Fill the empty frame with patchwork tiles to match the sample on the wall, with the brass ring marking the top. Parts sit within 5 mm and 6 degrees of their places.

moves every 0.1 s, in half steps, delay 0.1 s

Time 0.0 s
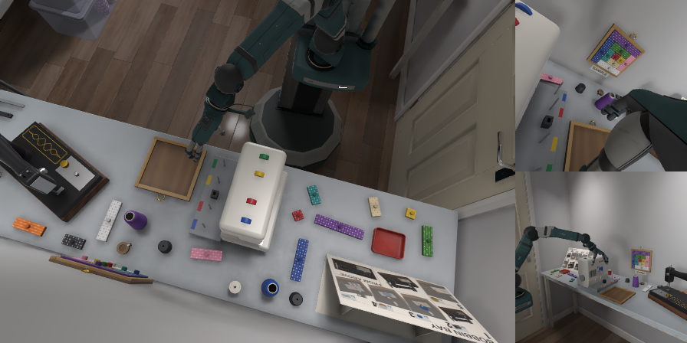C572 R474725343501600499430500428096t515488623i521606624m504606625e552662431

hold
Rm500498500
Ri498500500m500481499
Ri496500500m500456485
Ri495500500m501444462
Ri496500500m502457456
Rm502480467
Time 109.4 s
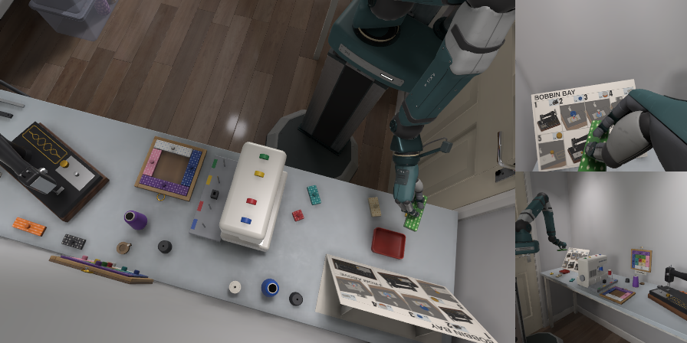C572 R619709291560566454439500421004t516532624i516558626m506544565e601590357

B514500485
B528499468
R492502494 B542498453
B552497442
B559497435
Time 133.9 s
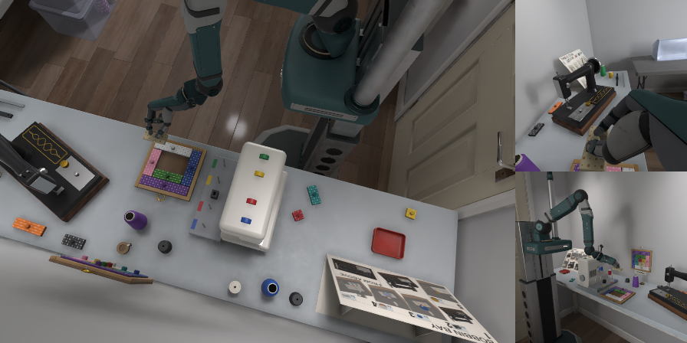C572 R433731353467567433410500544002t516535624i516559625m507545563e483613380

R500602510502500502500
R502600510
R502596510502502500500
R502586510
R502576508
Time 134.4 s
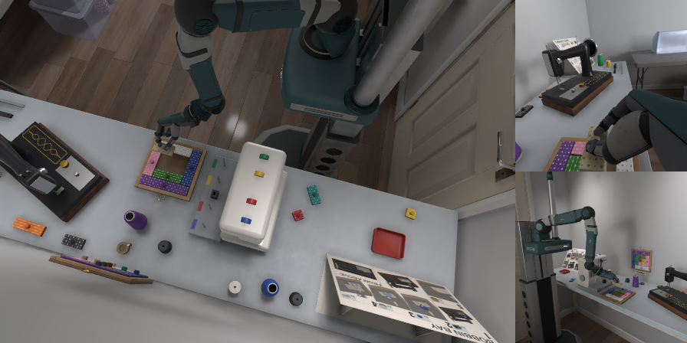C572 R433758355467568435410499544002t516535624i516559625m507545563e475638378

R499564506
R499552504
R500540502
R500528502
R500514502
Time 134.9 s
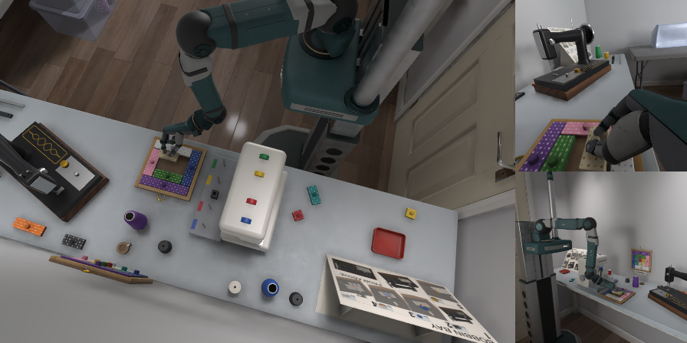C572 R434772356467568435411499545002t516535624i516559625m507545563e474651378

hold
hold
hold
R500502500
R500504500502498502500
R500508500
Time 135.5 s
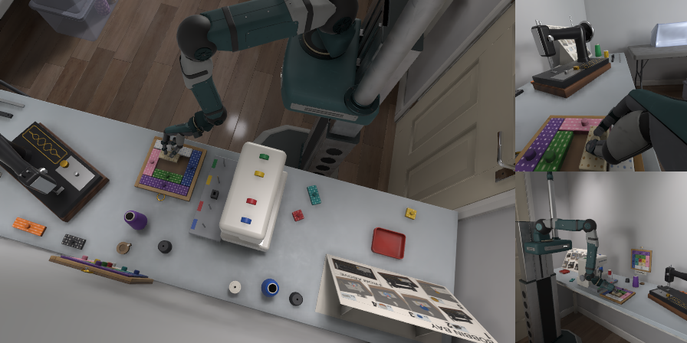C572 R434774356467568435411499545002t516535624i516559625m507545563e474652378

R500514500
R500518500
R500518500t500508497
R498510502
R497504505
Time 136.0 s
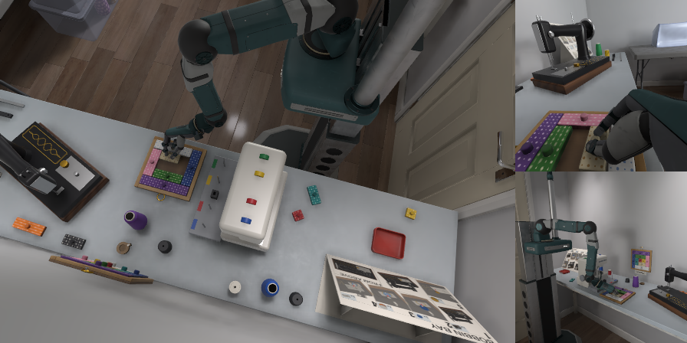C572 R433777356467569435410498544002t516536624i516559625m507545563e474656378

R497500505502500500500
R497500505
hold
hold
hold
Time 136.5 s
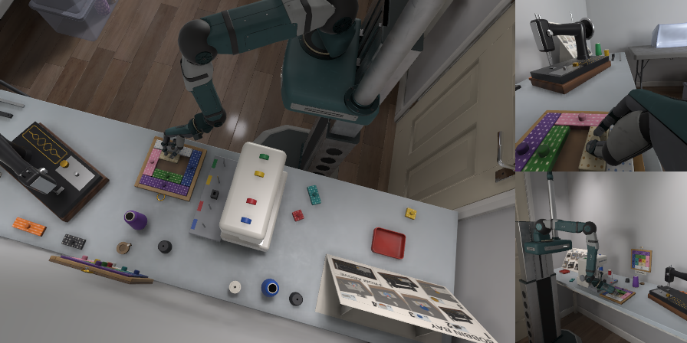C572 R433778357467569436410498544002t516535624i516559625m507545563e474656379

Rt500504499i501496499
Rt499500500i500500501
Rt500498500i500502500
Rt500496500i499504500
Rt500493500i499506499m500500502
Rm500497504
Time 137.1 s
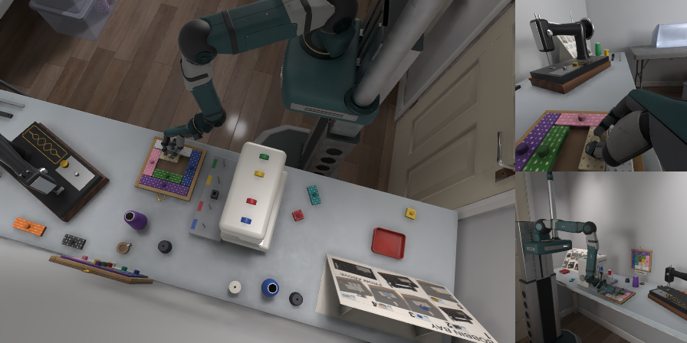C572 R433778357467569436410498544007t516532624i515562625m507545563e474656379

Rm500500505
Rm500498506
R500490500m499500507
R500470500
R500446502m500501504
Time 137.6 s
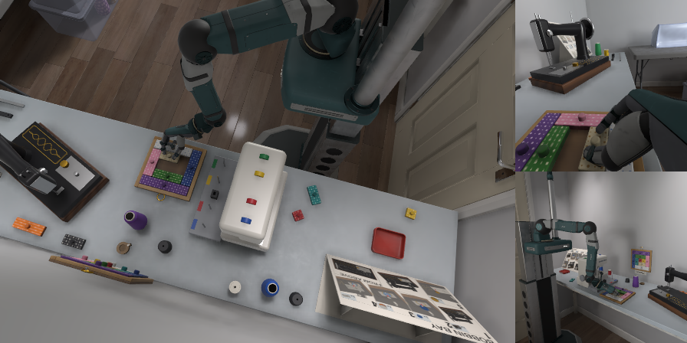C572 R433776357467569436410498544013t516527624i515567625m506543571e474653379

R502428502
R502412502498500500500m500501502
R504400501
R507392503498502500500
R507390503496502501500
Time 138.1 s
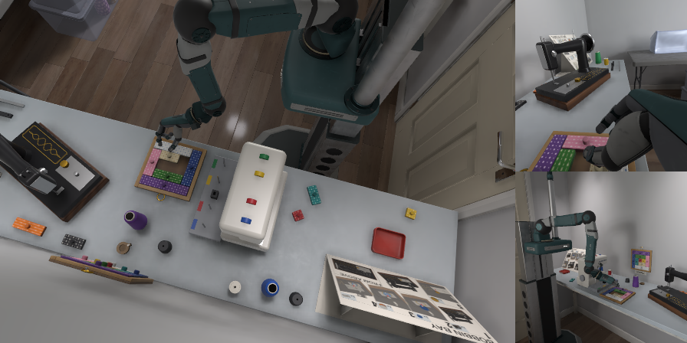C572 R434754358466569436411498545014t516527624i515567625m506544574e476630380

R507390503496502499500
R506390501496502499500
R506392501
R507396503498502500500
R505404503498502500500
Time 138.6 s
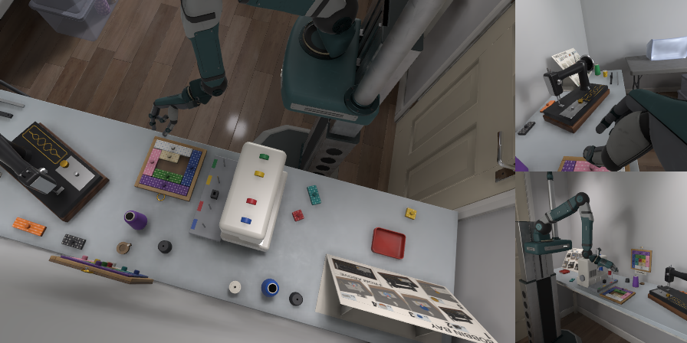C572 R435725359465567435412499547014t516527624i515567625m506544574e488602384

R504416501
R502428500498500500500
R502442500
R502460500
R500482500
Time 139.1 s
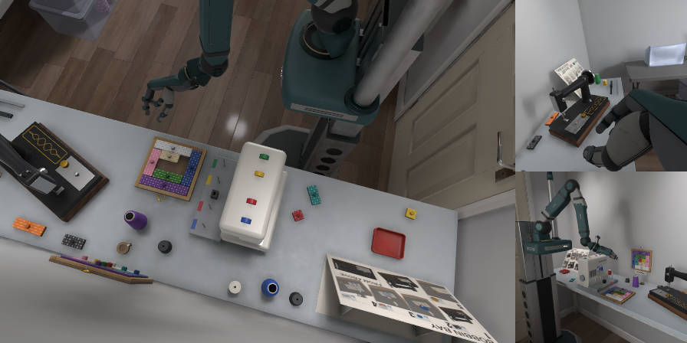C572 R436706359464566434412500548014t516527624i515567625m506544574e501587388

R500496500500500498500
hold
hold
hold
B499500502
B498500507
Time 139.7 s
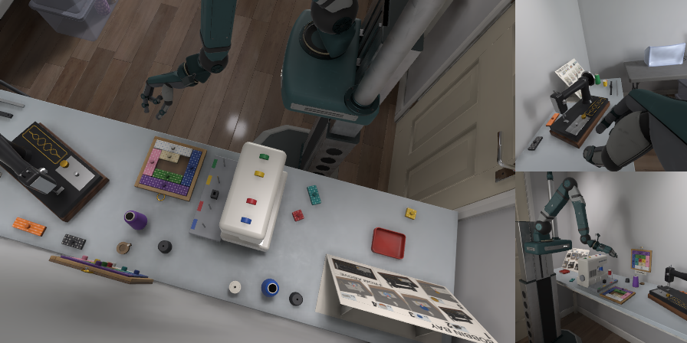C572 R436705359464566434412500548014t516527624i515567625m506544574e502587388

B495500514
B492500522
R502498498 B489500530
B486500538
B484499545
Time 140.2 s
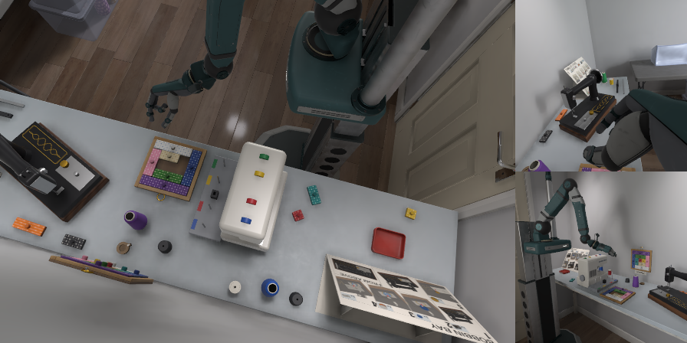C572 R443705349469566432409500541014t516527624i515567625m506544574e508587381

B481499552
R502500500 B479499557
B477499562
B475498568
B473498573
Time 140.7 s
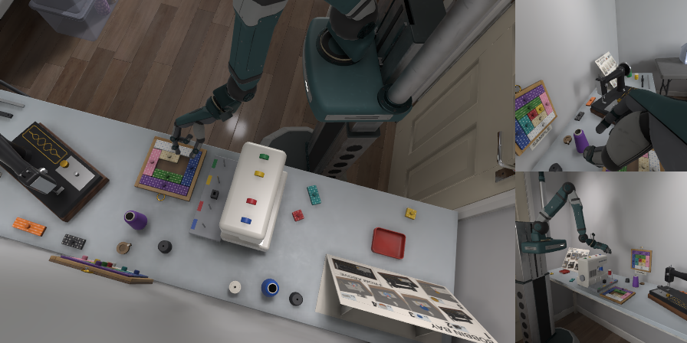C572 R467705323484566427402500522014t516527624i515567625m506544574e525587367

B472498576
B471498578
R500500500 B470498583
B469497585
B468497586
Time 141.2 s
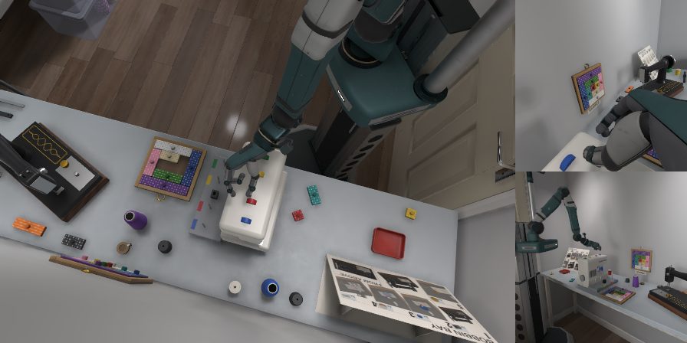C572 R509705296506566425400500493014t516527624i515567625m506544574e552587355

B468497585
B468497585
B468497584
B469497582
B470497581
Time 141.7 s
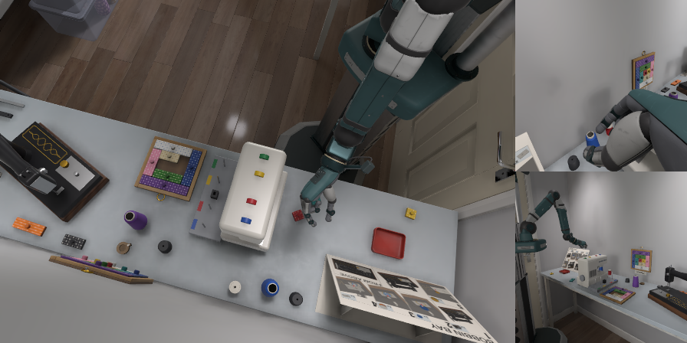C572 R562705282529566431408500462014t516527624i515567625m506544574e584587351

B471498579
B472498574
B474498571
B476498567
B478498561
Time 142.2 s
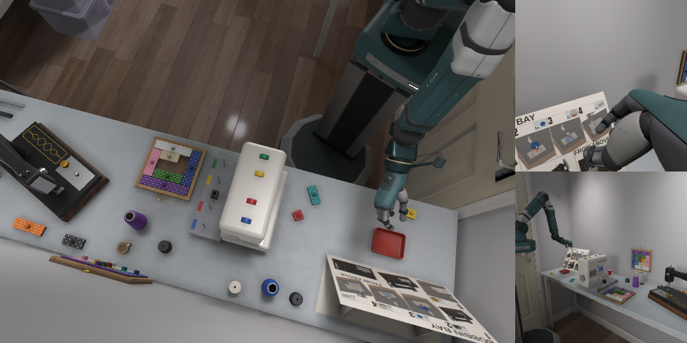C572 R610705283547566442422500438014t516527624i515567625m506544574e611587355

R498500500 B479498555
B482499549
B485499541
R498500498 B487499536
B489499529
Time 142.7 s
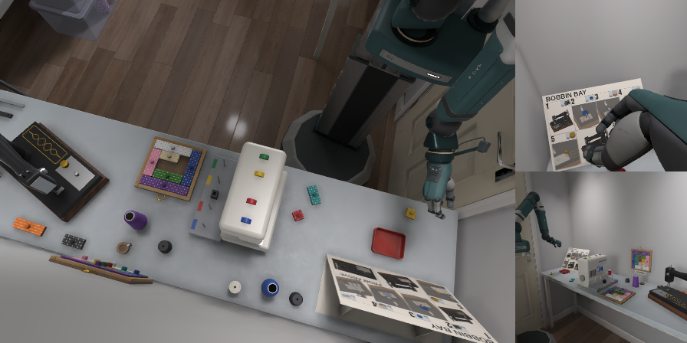C572 R640705292557566451434500425014t516527624i515567625m506544574e627587362

B492499521
B496499513
R498500498
hold
hold
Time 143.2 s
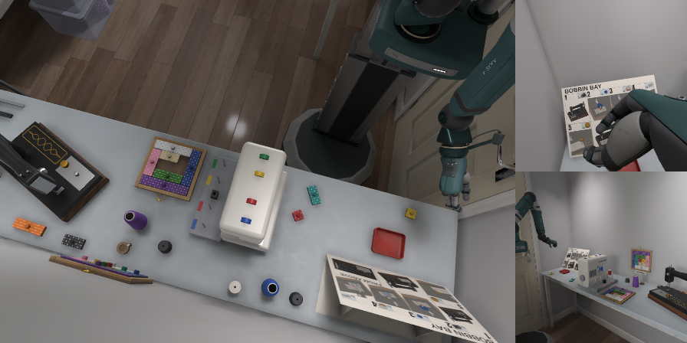C572 R648705295559566454438500421014t516527624i515567625m506544574e631587364

hold
R499518504 B500500500
R495540507
R494560510
R494574512500502500500
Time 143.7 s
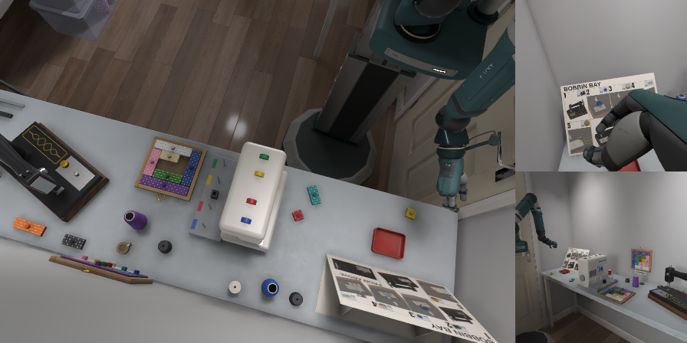C572 R648710296559566454438500421014t516527624i515567625m506544574e631592358

R493588514
R491598514
R489602515500502500500
R489604517
R489606517500502500500
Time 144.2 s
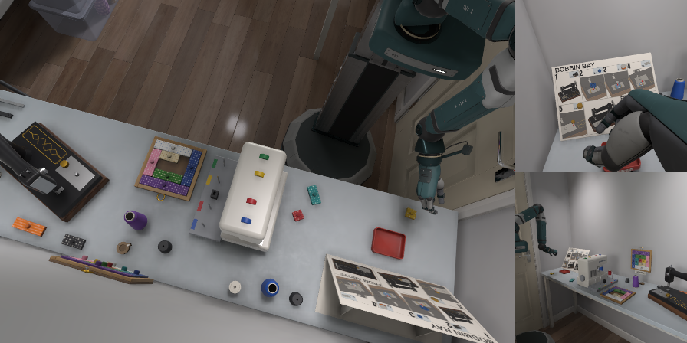C572 R646734299558566453437500422014t516527624i515567625m506544574e632617342

R489604515
R491598512500502500500
R492590510
R494580508
R493570506
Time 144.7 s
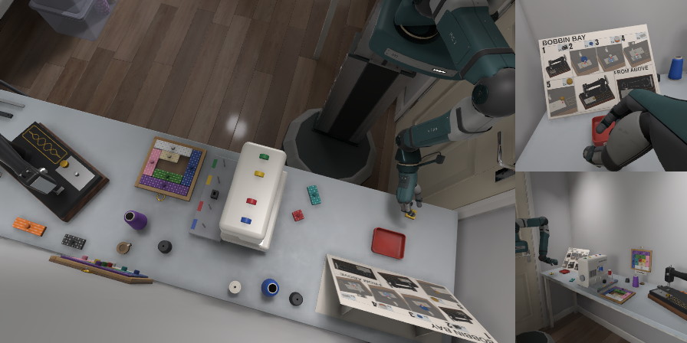C572 R644760303558566452436500423014t516527624i515567625m506544574e632643335

R495556503
R496544501
R498526500500500500500
hold
hold
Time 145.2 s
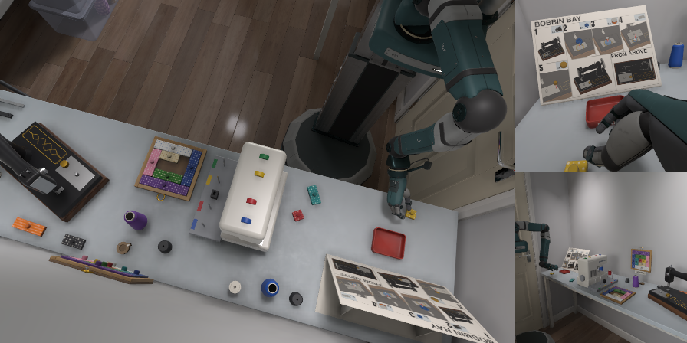C572 R644772303557566452436500423014t516527624i515567625m506544574e632653335

hold
hold
R513502503500496500500
R530504504500492500500
R542506505500490500500
R546510506500488500500
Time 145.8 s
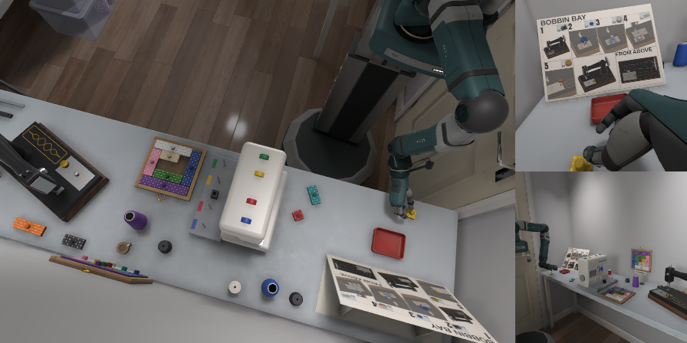C572 R649773304559566455439500421014t516527624i515567625m506544574e636654335

R534520505
R519528504500496500500
R509528502
R504522501
R502512500500500500500
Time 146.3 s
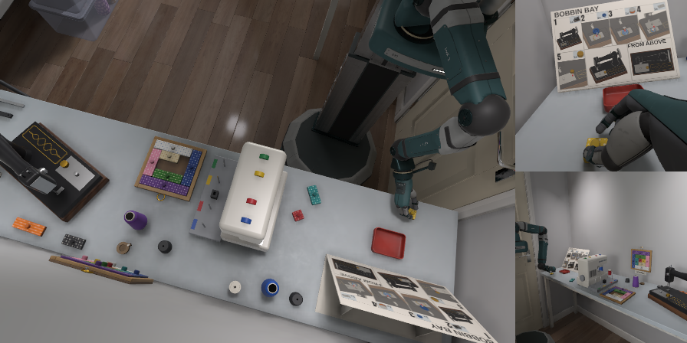C572 R654779305561566457443500418014t516527624i515567625m506544574e639659336

hold
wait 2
Rt499505500i500496500
hold
hold
Rt500504500i500496500
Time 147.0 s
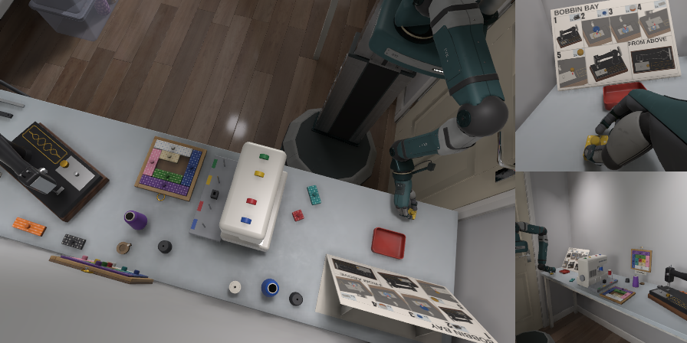C572 R654779305561566457443500418008t515531624i515564625m506544574e639660336

Rt500504500i500496500
Rt500504500
Rt500504500i500496500
Rt500501500i500499500
Rt501505498i501495498m500500498
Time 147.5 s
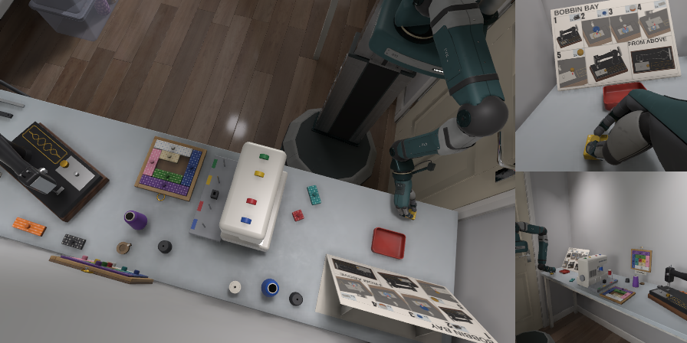C572 R654779305561566457443500418003t515534625i515561626m506544574e639660336

Rt501508497i502491497m500500497
hold
Rt501509498i501492498m500500497
R500490500m500500497
R500472500m500500497
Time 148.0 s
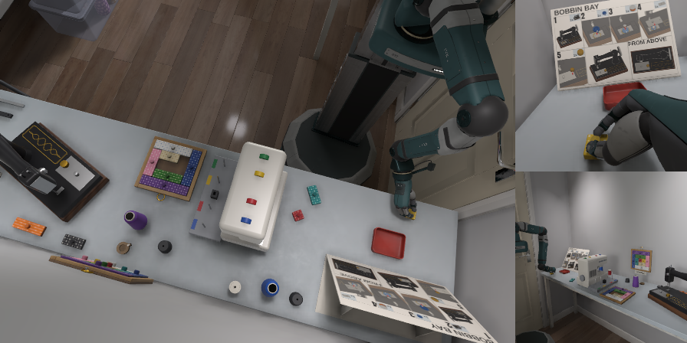C572 R654779305561566457443500418002t515535624i516559625m506544570e639659336

R498450498t501508497m500500497
R497434497
R494418493500502500500m500500497
R493406489
R491400488500502500500
